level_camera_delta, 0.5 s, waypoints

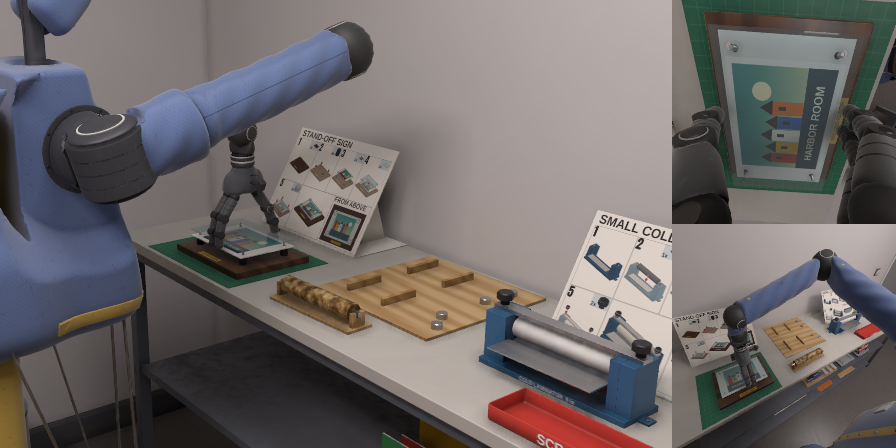R -225 695 2239, 1 100 2, -78 2 -62, 152, tips 0 -92 177, 15 86 178, -15 86 178. Camera 766, 0 29 96, 100 -1 0

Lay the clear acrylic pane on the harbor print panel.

R500510500500500500489t500512504i500490503m500492502
